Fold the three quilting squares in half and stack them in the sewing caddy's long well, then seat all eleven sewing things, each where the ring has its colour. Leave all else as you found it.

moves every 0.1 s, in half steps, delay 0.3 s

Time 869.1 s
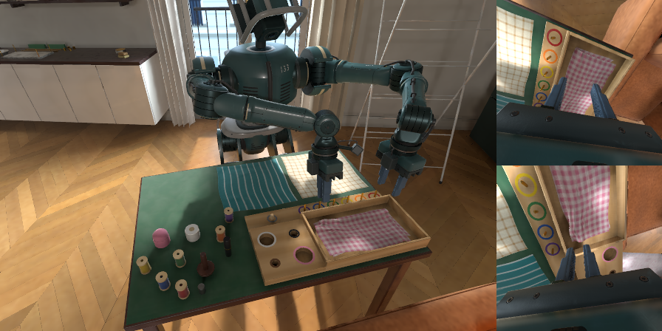C537 R554634394505597478523477405016e478572422 L600633399499600499532499405044e627578470

hold
hold
hold
R485502507500500500526 L486502509500500500497
R472504518503500501500 L471504520500500500497
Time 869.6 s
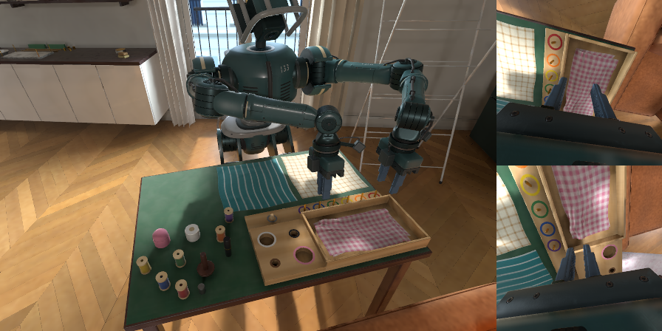C537 R554632394505598481524480405016e478572422 L599632400500600500524500403044e627577470

R455504528 L456506532
R444506536504500501500 L445508538
R439506539507500502500 L438508542
R439506539 L439508544500500500500e501492504
R441506539504500501500 L441508543
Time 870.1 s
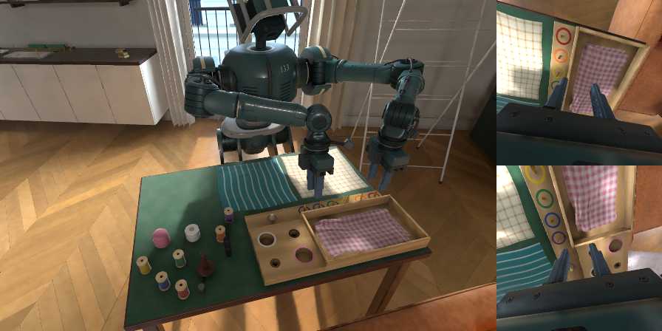C537 R543633401504598483524483404042e468570421 L588633408500600500524500403041e628577471

R439508539507500502500 L438508542
R439508539 L438508542
R439506539505500503500e446490508 L438510542
R439506539507502502500 L438510542
R441506539 L440508541
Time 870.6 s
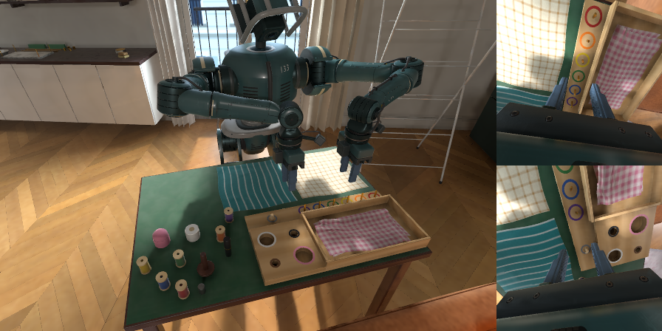C537 R526635412503599487524487404042e452570421 L572636419500600500524500403041e627576471

R441508537505500503500 L440508541
R439506538505500503500 L438508542e476492479
R439506539507500502500 L438508542
R439506539 L439508544
R439508539504500501500 L438510542
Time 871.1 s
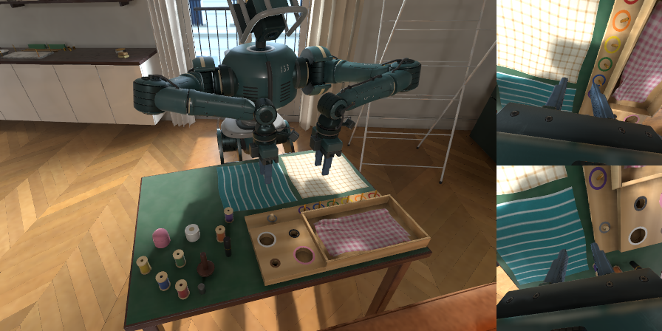C537 R511637422502600492523491403042e436569424 L556638430500600500524500403041e622575466

R439508539505500503500 L438510542
R441506537507500502500 L440508541
R441506539507500502500 L440508541
R444506536 L443508538e453494474
R453504531503500501500 L454506532
